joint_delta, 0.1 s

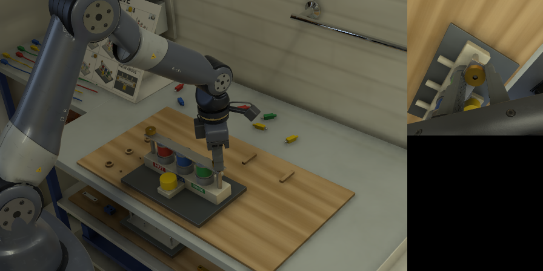R joints 2 42 86 1 52 -149, 532 -15 894, 1 1 -100, -55 -83 -1, 28. Torso joints 500. Base. Camera -160 -925 1768, 48 66 -57, 78 -62 -7

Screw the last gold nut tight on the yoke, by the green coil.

R500501500500500500472 B500500500
